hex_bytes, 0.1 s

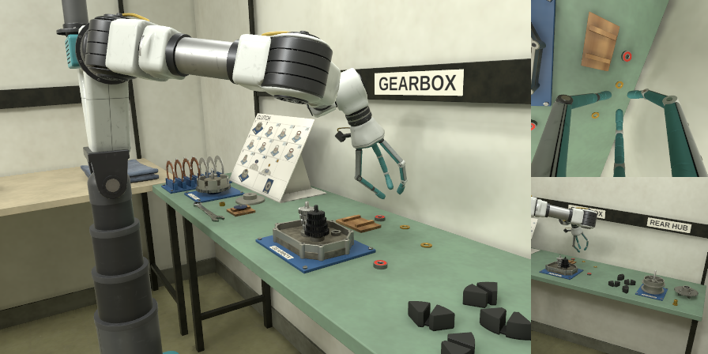R 305 304 1107, 39 91 13, 88 -41 22, 36, tips 0 -24 199, 21 12 200, -22 12 200. Base. Camera 416, -1 22 97, 100 6 0

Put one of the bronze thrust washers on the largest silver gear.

7FE7CF89B8097F47D3CA1800800800800800800800800800800800800
